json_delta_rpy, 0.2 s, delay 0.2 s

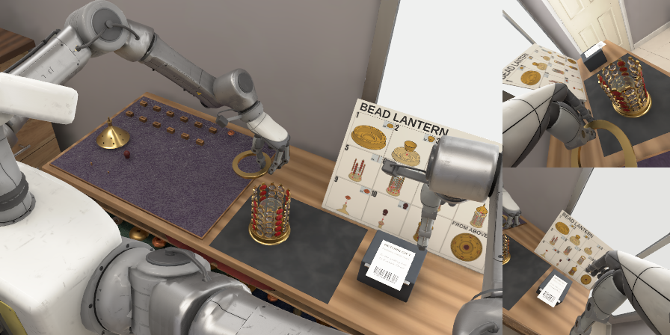R 474 -499 322, -1 0 -100, 100 0 -1, 104, tips 9 -10 133, 25 112 135, 6 113 135, -11 113 131. L 668 -90 104, 0 2 -100, -13 99 2, 7, tips 16 -34 134, 24 -57 136, 4 -56 134, -11 -46 61. Base. Camera -176 -509 939, 65 37 -67, 50 -86 2

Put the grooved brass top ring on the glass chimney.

{"left": {"position": {"x": -28.6, "y": -36.1, "z": 15.6}, "rotation": {"roll": 1.5, "pitch": 0.6, "yaw": 9.7}, "grip": 0.00, "thumb": {"thumb_x": -1.0, "thumb_y": 0.1, "thumb_z": 0.1}, "middle": {"middle_x": 0.2, "middle_y": -1.3, "middle_z": 1.1}}}
